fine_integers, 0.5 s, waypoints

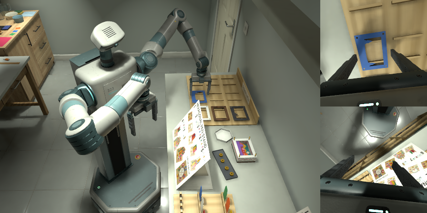R 358 -45 337, 0 0 -100, 0 100 0, 128. L 193 626 50, 0 0 -100, 71 71 0, 113. Base. Camera 1036 -586 1227, -54 52 -67, 71 71 -3
35827,-4461,33695,-2,-31400,21,12800,19283,62598,5017,11992,29017,41,11310,0,0,0

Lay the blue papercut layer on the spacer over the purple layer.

35890,-4465,33656,0,-31393,10,12800,19059,62403,2839,12093,28996,25,11310,0,3,1
